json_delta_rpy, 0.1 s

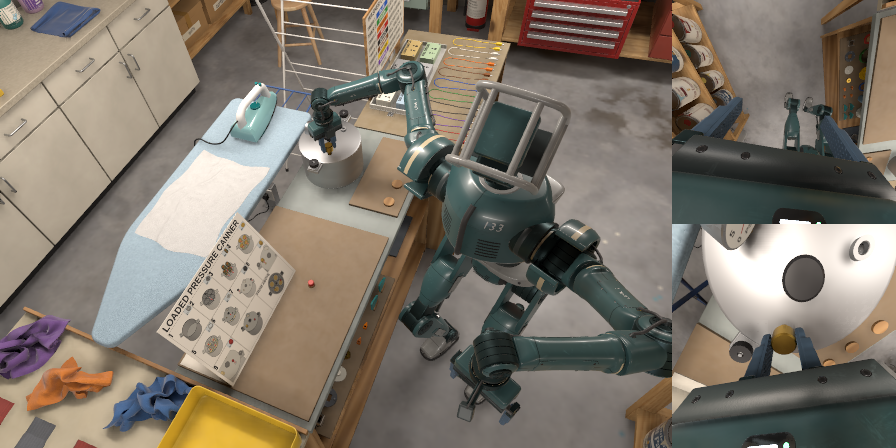R 64 -666 183, 0 1 -100, -98 18 0, 32. L 440 288 422, -1 0 -100, 0 -100 0, 110. Base. Camera 773 409 1409, -33 -51 -79, -76 65 -11

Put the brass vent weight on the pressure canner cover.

{"right": {"position": {"x": -0.3, "y": -0.1, "z": -3.6}, "grip": 0.23}}
